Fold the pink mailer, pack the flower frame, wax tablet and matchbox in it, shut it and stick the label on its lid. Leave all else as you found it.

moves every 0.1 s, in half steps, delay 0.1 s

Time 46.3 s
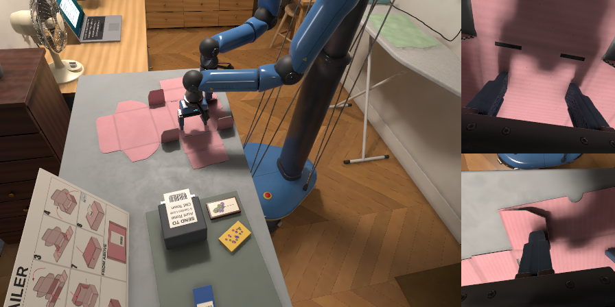C550 R487701499500600500537500407000e543639555 L474708461495599512407500464086e555635456

R474472553
R470484564
R468496568
R465504565500500500510
R448512550499500498500
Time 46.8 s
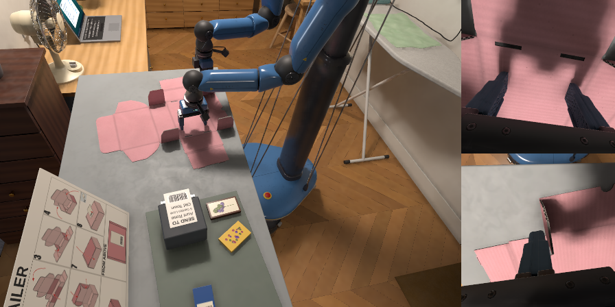C550 R481694515500600499537499407000e547639559 L474708461495599512407500464086e555635456

R427520538498500497520
R416524531496500498500
R416524531494500499530
R416522531494500499500
R416522531496500498514
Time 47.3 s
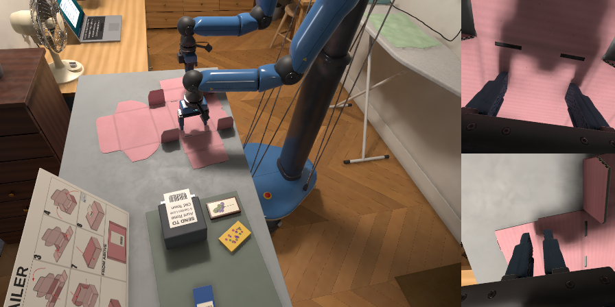C550 R463699527502600495537495407026e537638556 L474708461495599512407500464086e555635456

R416522531495500496500
R422520529493500497500
R451512518
R482506506
hold
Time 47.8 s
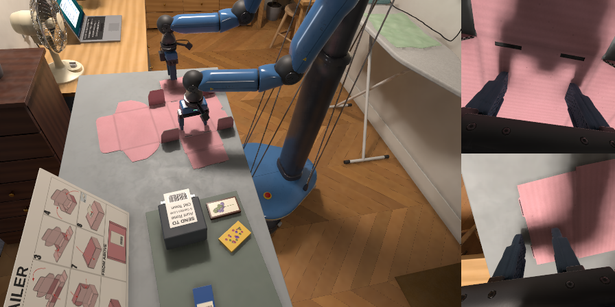C550 R444704534504599490537489408040e519634554 L474708461495599512407500464086e555635456

hold
hold
hold
R498520494 L504526502
R501534487 L504524502
